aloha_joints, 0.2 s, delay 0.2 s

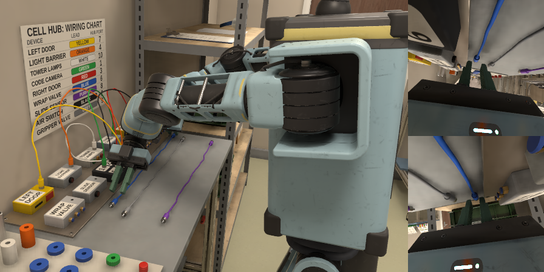R joints 88 20 -124 59 59 -85 -47, 567 -364 28, 15 -76 -64, 98 20 0, 17. L joints 87 -11 -129 44 89 -103 -24, 475 128 37, -13 76 -64, -99 -17 0, 20. Torso joints 519. Base. Camera -64 846 546, 35 -86 -36, -91 -40 6
[1.514, -0.198, -2.244, 0.760, 1.557, -1.806, -0.422, 0.18, 1.542, 0.342, -2.166, 1.038, 1.035, -1.480, -0.818, 0.16, 0.519, 0.000, 0.000, 0.000]

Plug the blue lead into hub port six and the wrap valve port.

[1.506, -0.149, -2.254, 0.829, 1.531, -1.771, -0.399, 0.18, 1.526, 0.343, -2.165, 1.017, 1.030, -1.464, -0.821, 0.16, 0.519, 0.000, 0.000, 0.000]
